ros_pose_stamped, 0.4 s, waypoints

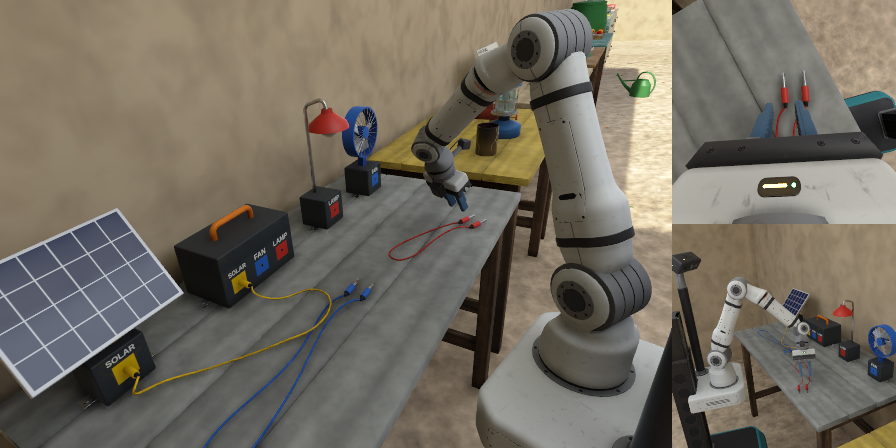R 471 -256 67, -9 -49 -87, -98 19 -1, 31. Base. Camera -68 696 581, 65 -60 -46, -71 -70 -8
pose: {position: {x: 0.4714, y: -0.2558, z: 0.0672}, orientation: {x: 0.613, y: -0.747, z: 0.166, w: 0.196}}
gripper: {position: 0.0305}
base: {forward: 0.0000, left: 0.0000, turn_left: 0.000}

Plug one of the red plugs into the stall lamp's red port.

pose: {position: {x: 0.4653, y: -0.2785, z: 0.0201}, orientation: {x: 0.611, y: -0.748, z: 0.162, w: 0.201}}
base: {forward: -0.0001, left: 0.0000, turn_left: 0.000}
